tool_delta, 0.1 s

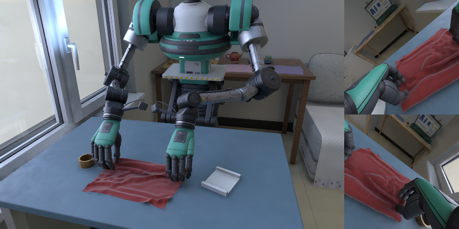R -202 456 695, 3 100 0, -30 1 -96, 19, tips 15 30 124, 21 64 125, 4 64 125, -13 63 122, -28 64 109. L -3 458 633, -1 100 1, 29 0 96, 20, tips 15 -29 124, 21 -65 125, 4 -64 125, -13 -63 122, -27 -64 109. Base. Camera 478, -1 39 92, 100 3 0

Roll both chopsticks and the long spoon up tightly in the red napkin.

R500501494500500500499t500500500i500499500m500500500r500501500l501501500 L500499494500500500498t500500501i500501500m500501500r500499500l500498500 B500500500
